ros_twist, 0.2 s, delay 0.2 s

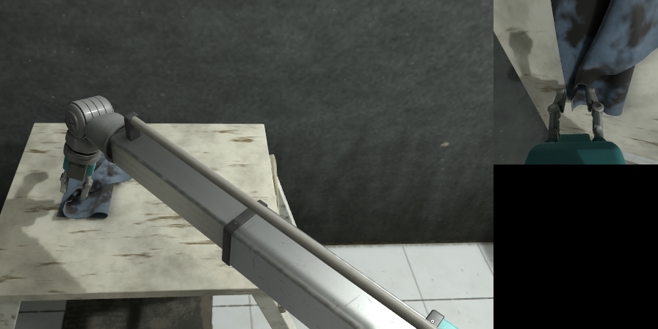R 770 737 754, 0 29 -96, -7 -95 -29, 28. Camera 5 486 1524, 73 -10 -67, -7 -100 6

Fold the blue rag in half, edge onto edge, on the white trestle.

twist: {linear: {x: -0.001, y: -0.001, z: 0.045}, angular: {x: 0.00, y: 0.00, z: 0.00}}
gripper: {position: 0.028}
